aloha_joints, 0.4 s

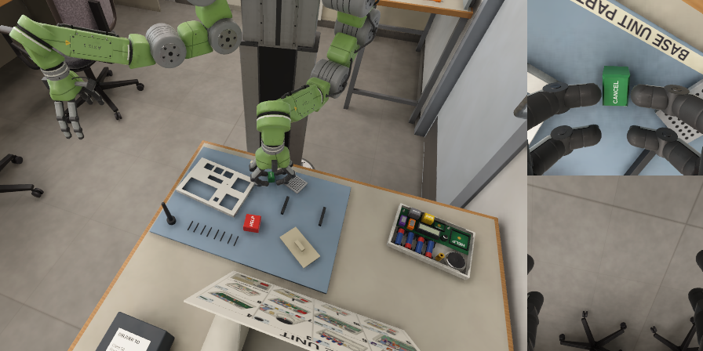R joints 52 -17 96 38 112 157 54, 336 -522 946, 0 0 -100, 99 11 0, 126, tips 18 -74 147, 18 74 147, -18 74 147, -18 -74 147. L joints -25 -38 75 72 54 -140 6, 380 58 827, 0 0 -100, -29 96 0, 20, tips 18 18 130, 18 -18 130, -18 -18 130, -18 18 130. Torso joints 670. Base. Camera 922 140 1579, -59 -12 -80, -19 98 0
[-0.433, -0.657, 1.316, 1.250, 0.948, -2.452, 0.107, 0.16, 0.018, 0.018, 0.130, 0.018, -0.018, 0.130, -0.018, -0.018, 0.130, -0.018, 0.018, 0.130, 0.906, -0.305, 1.669, 0.663, 1.963, 2.738, 0.947, 1.00, 0.018, -0.074, 0.147, 0.018, 0.074, 0.147, -0.018, 0.074, 0.147, -0.018, -0.074, 0.147, 0.670, 0.000, 0.000, 0.000]

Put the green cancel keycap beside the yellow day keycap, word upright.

[-0.434, -0.657, 1.310, 1.253, 0.944, -2.445, 0.103, 0.14, 0.018, 0.016, 0.130, 0.018, -0.015, 0.130, -0.018, -0.016, 0.130, -0.018, 0.015, 0.130, 0.906, -0.305, 1.669, 0.663, 1.963, 2.738, 0.947, 1.00, 0.018, -0.074, 0.147, 0.018, 0.074, 0.147, -0.018, 0.074, 0.147, -0.018, -0.074, 0.147, 0.670, 0.000, 0.000, 0.000]
